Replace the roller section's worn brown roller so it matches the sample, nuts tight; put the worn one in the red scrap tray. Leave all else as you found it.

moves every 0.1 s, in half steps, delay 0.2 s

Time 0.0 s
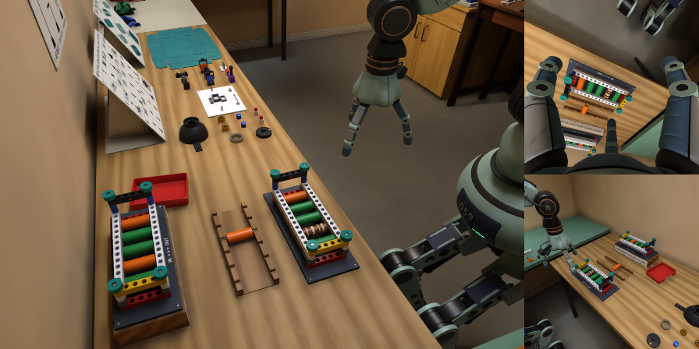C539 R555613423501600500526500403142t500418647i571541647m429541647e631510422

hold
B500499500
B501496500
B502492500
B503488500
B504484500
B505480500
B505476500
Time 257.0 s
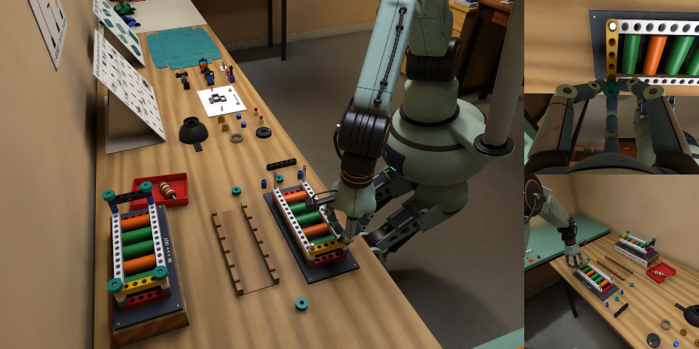C539 R540649385500600500516500599019t500482646i515509646m484509646e570535447

R500500500500472500500t500495499i504502499m496503499
R500500500500436500500t500494500i506503500m495503500
R500500500500404500500t500496500m497502500
R500500500500388500500i503501500
R500500500500386500500
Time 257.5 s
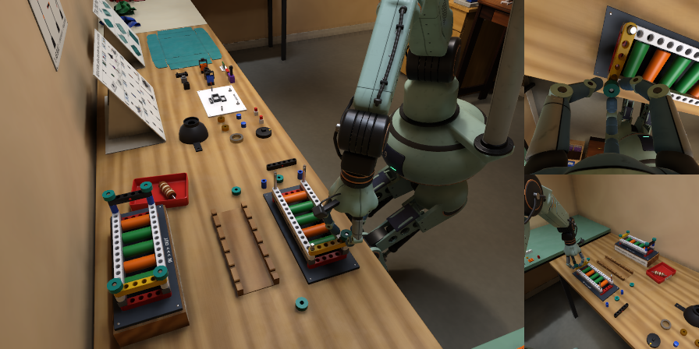C539 R540649385500600500480500598031t500476646i520512646m480512646e570535447

R500500500500386500500
R500500500500384500500
R500500500500384500500
R500500500500386500500
R500500500500384500500
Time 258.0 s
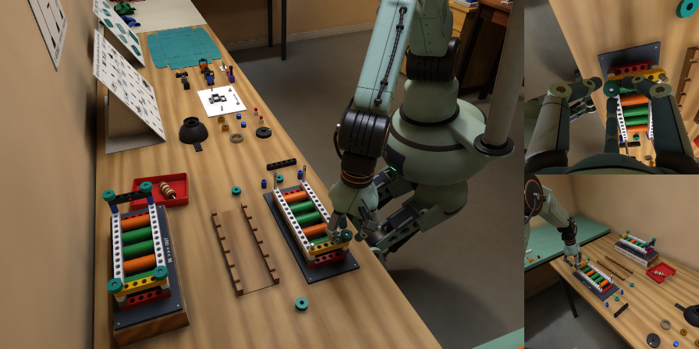C539 R540649385500600501404500528033t500475646i522512646m479513646e570535447

R500500500500386500500
R500500500500386500500
R500500500500386500500
R500500500500386500500
R500500500500384500500
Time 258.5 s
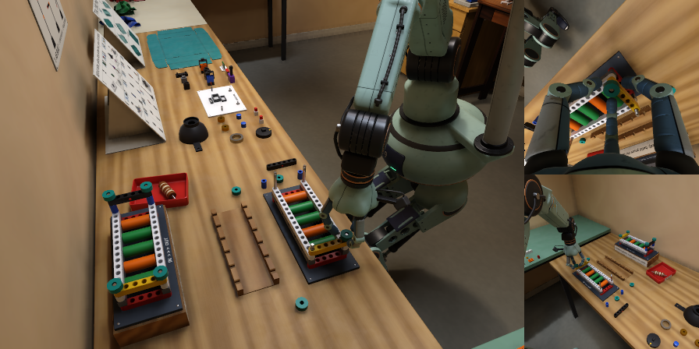C539 R540649385500600500430500428033t500475646i522512646m479513646e570535447

R500500500500386500500
R500500500500384500500
R500500500500386500500
R500502500500386500500
R500502500500388500500
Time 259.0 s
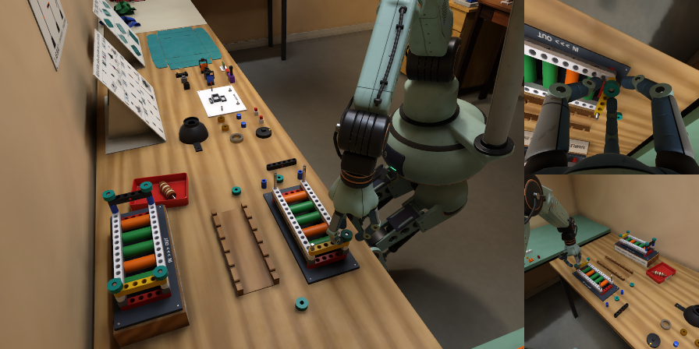C539 R540649385500600500531500405033t500475646i522512646m479513646e570535447

R500500500500386500500
R500500500499386502500
R500500500499386502500
R502500501500384500500
R500500500500384500500
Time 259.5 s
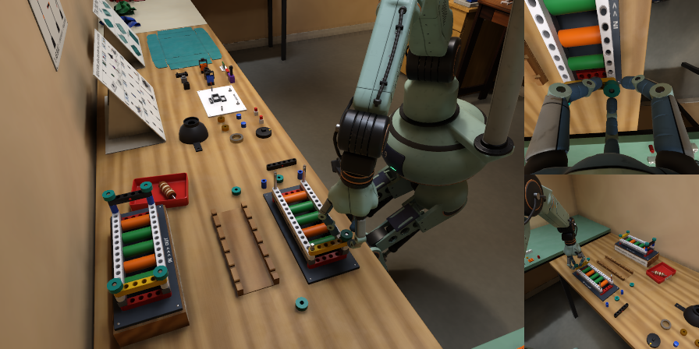C539 R540649385500600500598500482033t500475646i522512646m479513646e570535447

R500500500500384500500
R500500500500394500500
R500500500499432502500
hold
R500498500500496500500
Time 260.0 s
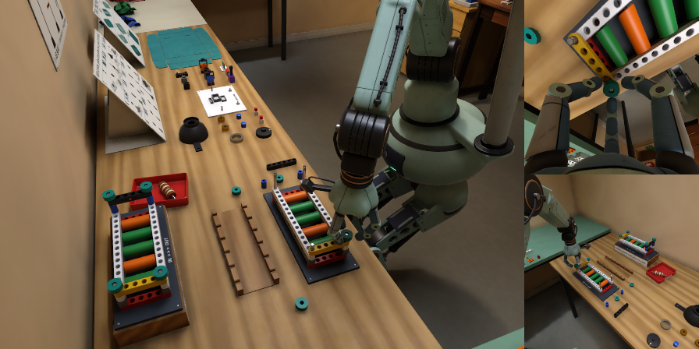C539 R540649385501600501567499574033t500475646i522512646m479513646e570535447

hold
R500500500
Rt500504500i496498500m503498500
R500500500500504500500
R500500500500506500500t500504500m503498500
R500500500500506500500t500504500i496498500m504498500
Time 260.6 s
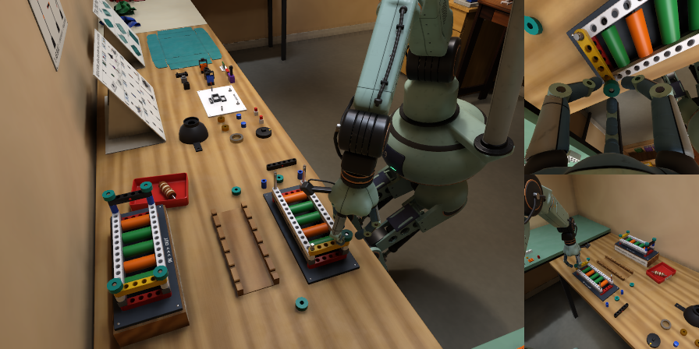C539 R540649385500600500563500578032t500476646i521512646m479512646e570535447

R500500500500508500500t500504500i496498500m504498500
R500500500500514500500t500504500i496498500m504498500
R500500500500526500500t500499500i500501500m501499500
R500502500500562500500t500505497i492496496m507495496
R502502501500596500500t500511494i484492491m514491491
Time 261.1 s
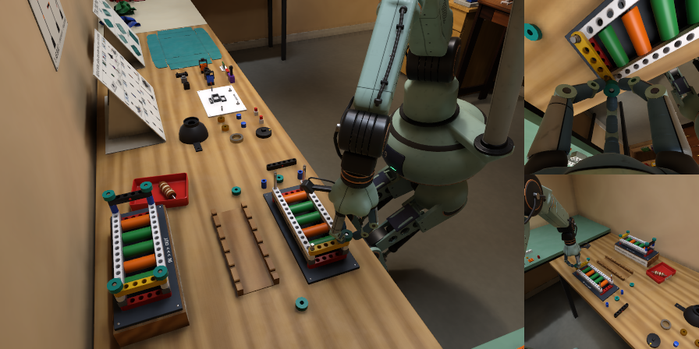C539 R540649385500600500569500572022t500481647i517510647m484510647e570535447

R500500500500610500500t500515493i481489489m517488489
R500500500500614500500t500516493i481489489m517488489
R500498500500616500500
R500498500500614500500m517487490
R500500500500614500500i483489490
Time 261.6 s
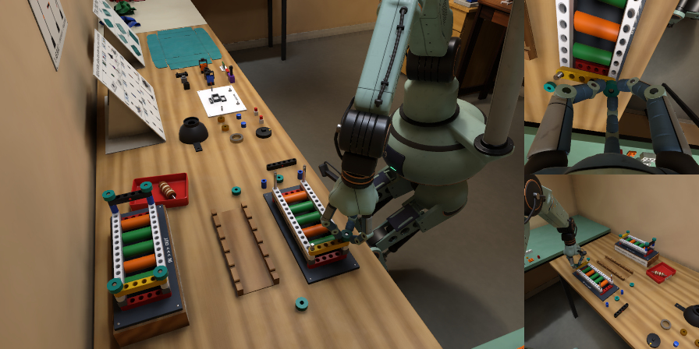C539 R541649385500600500600500496018t500482646i515509646m486510645e571535447

R500500500500614500500
R500500500501614498500
R500500500499614497500
R501500503500616500500t500515492m516486489
R501500503500614500500
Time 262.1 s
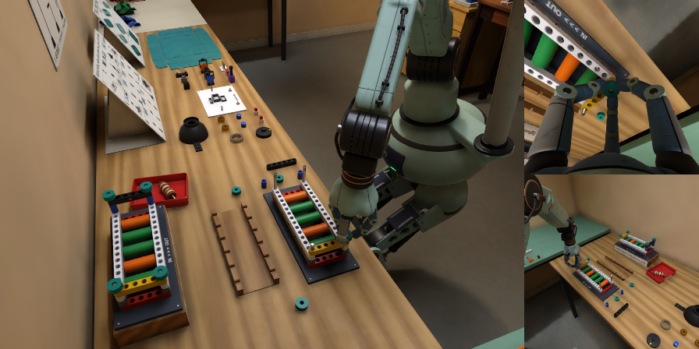C539 R541649385500600501544501410018t500482646i515509646m486510646e570535447

R502500501500614500500
R502500501500616500500
R502500501500616500500
R502500501500614500500
R502500501500614500500
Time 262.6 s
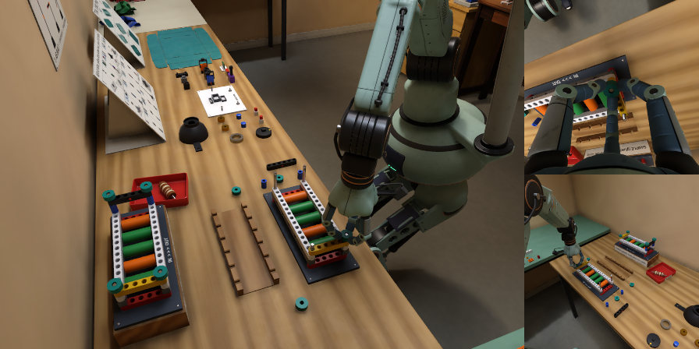C539 R540649385500600501441501420018t500483646i515509646m486510646e570535447

R502500501500616500500
R502500501498614499500m515485489
R502500501498614499500
R502500501500614500500
R503500499500614500500
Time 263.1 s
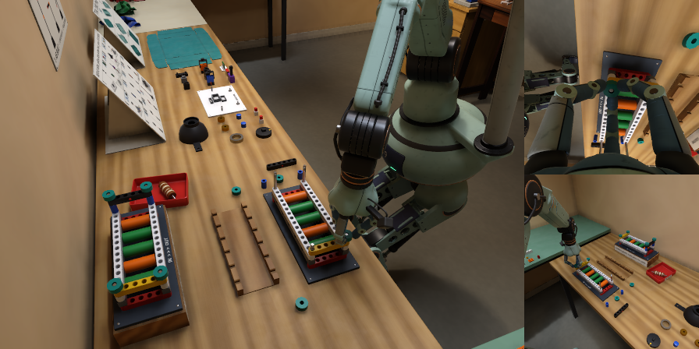C539 R540649385500600500401500515018t500483646i515509646m486510646e570535447

R503500499500614500500
R501500498500614500500
R501500498500616500500
R501500498500606500500
R501500498500566500500
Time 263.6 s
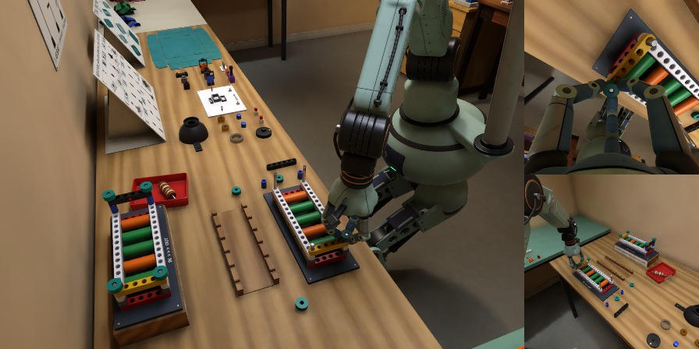C539 R540649385500600500467500594018t500482646i515509646m486509646e570535447

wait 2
Ri483488489m515484489
Rt500512495i487491493m512489493
R500498500500498500500t500504499i495497498m504496498
R500498500500494500500t500499500i501501500m499501500
R501500498500484500500t500497500i503502500m497502500
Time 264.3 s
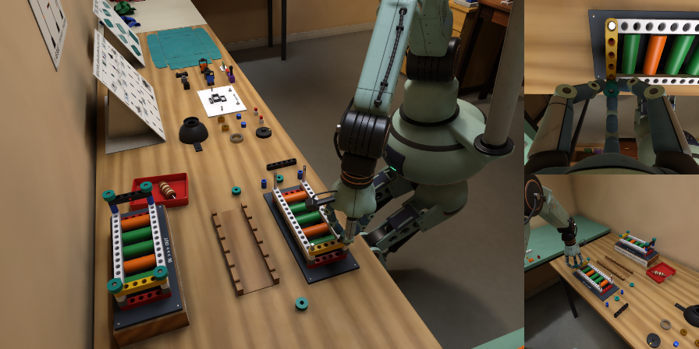C539 R540649385500600501517499598018t500482646i515509646m486509646e570535447

R501500498500470500500t500496500i504502500m496502500
R500500500500436500500t500496500
R500500500500402500500t500498500m498501500
R500500500500386500500i502501500m498501500
R500500500500382500500t500499500i502501500m498501500
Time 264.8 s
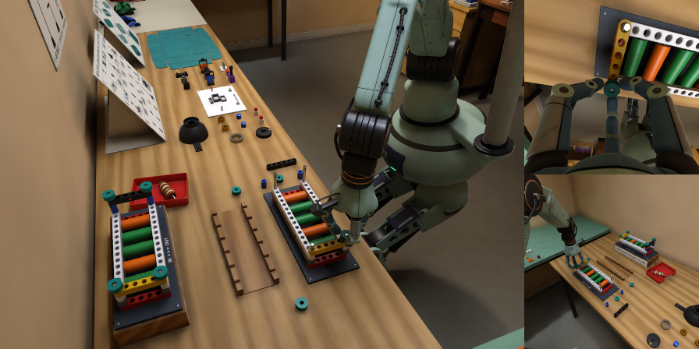C539 R541649385500600501490499600027t500478646i519511646m482511646e570535447

R500500500500382500500m498501500
R500500500500382500500t500498500m498500500
R500500500500382500500
R500500500500382500500
R500500500500382500500
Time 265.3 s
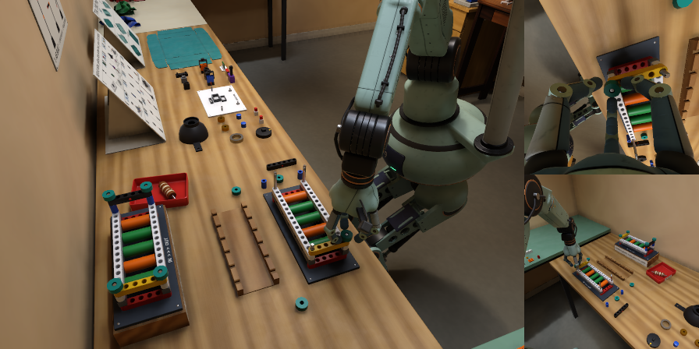C539 R541649385500600501407500537032t500476646i521512646m479513646e571535447

R500500500500384500500
R500500500500384500500
R500500500500384500500
R500500500500384500500
R498500499500382500500
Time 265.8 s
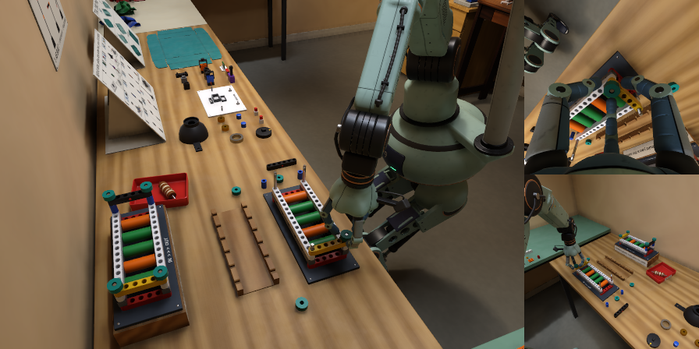C539 R541649385500600500426500433033t500475646i521512646m479512646e571535447

R498500499502382501500
R500500500502382501500
R502500501500382500500
R500500500500382500500
R500500500500384500500
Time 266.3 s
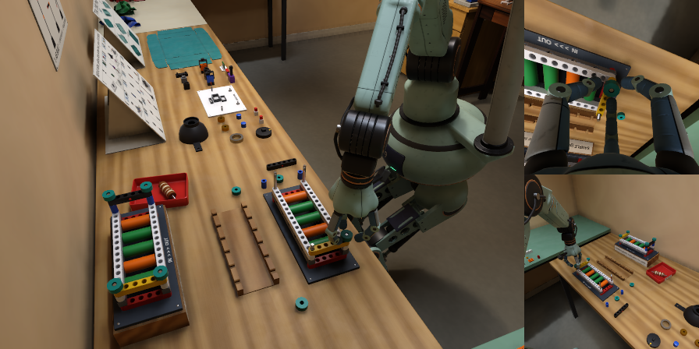C539 R540649385500600501526501403033t500475646i521512646m479512646e570535447

R500500500500382500500
R499500502500382500500
R500500500500382500500
R500500500500384500500
R500500500500392500500
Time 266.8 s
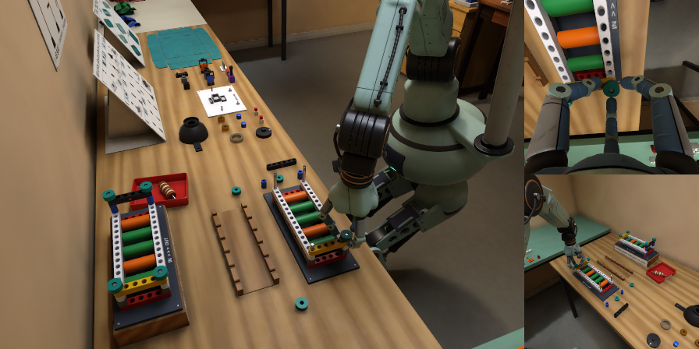C539 R540649385501600500598500480033t500475646i521512646m479512646e570535447

R500500500499432502500
hold
R500500500500496500500
hold
hold
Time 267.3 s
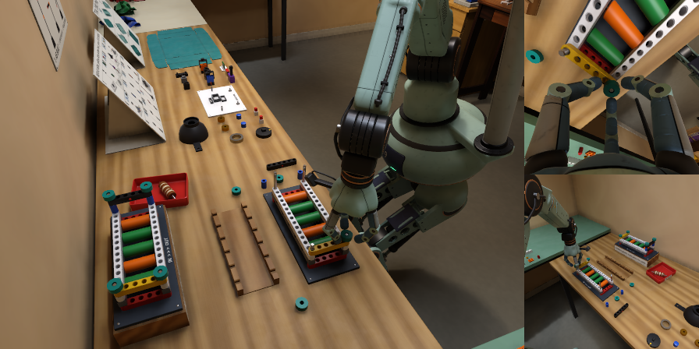C539 R540649385500600500585500552033t500475646i521512646m479512646e570535447

R500500500500504500500t500505500i496498500m504498500
R500500500500506500500
R500500500500506500500i496498500
R500500500500508500500t500505500i496498500m504498500
R500500500500514500500i496498500m504498500
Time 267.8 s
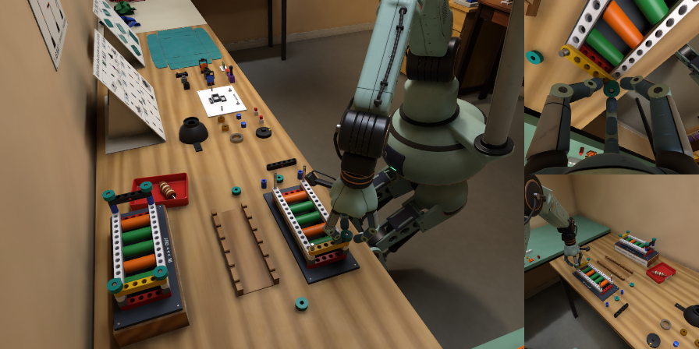C539 R540649385500600500586500550027t500478646i519511647m481511646e570535447

R500500500500528500500t500505500i496497500m504498500
R502502501500562500500t500503499i496498498m504498498
R502502501500596500500t500509496i488494494m511493494
R502502501500614500500t500515492i481490488m517489489
R500500500500616500500t500516491i480490488m519488488
